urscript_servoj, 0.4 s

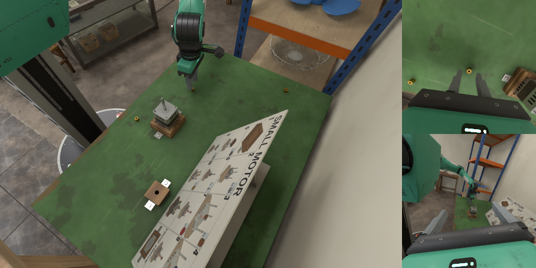R joints -26 49 44 133 -37 75 -82, 323 -309 329, 14 99 -7, 90 -10 42, 110. L joints 79 58 -101 119 -105 75 74, 473 266 46, 0 0 -100, 18 -98 0, 34. Torso joints 637. Base. Camera 795 -177 617, -27 42 -87, 84 54 0
servoj([-0.4524, 0.8466, 0.7638, 2.3130, -0.6466, 1.3155, -1.4244]) # right
rq_move(0) # right
servoj([1.3872, 1.0130, -1.7591, 2.0818, -1.8354, 1.3165, 1.2915]) # left
rq_move(177) # left
set_torso([0.637])
set_base([0.000, 0.000, 0.0000])

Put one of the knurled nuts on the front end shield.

servoj([-0.4530, 0.8456, 0.7624, 2.3129, -0.6479, 1.3158, -1.4259]) # right
servoj([1.3628, 0.9968, -1.7939, 2.0573, -1.8720, 1.2723, 1.2980]) # left
set_base([0.000, 0.000, -0.0003])
